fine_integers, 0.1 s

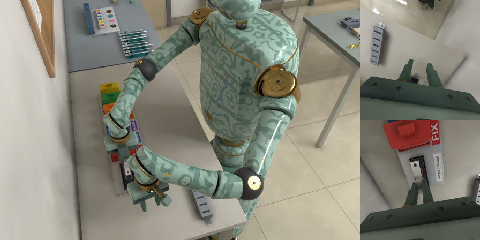R 534 27 113, 0 1 -100, -99 17 0, 13. L 531 282 182, 0 0 -100, 100 0 0, 35. Base. Camera 669 751 1039, -32 -63 -71, -89 45 0
53384,2717,11279,-20172,24005,68,1285,53125,28155,18243,-22205,-22167,33,3539,0,0,0

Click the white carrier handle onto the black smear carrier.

53433,2731,11224,-20162,24008,47,2585,53132,28150,18250,-22204,-22168,29,3539,-8,-3,-1
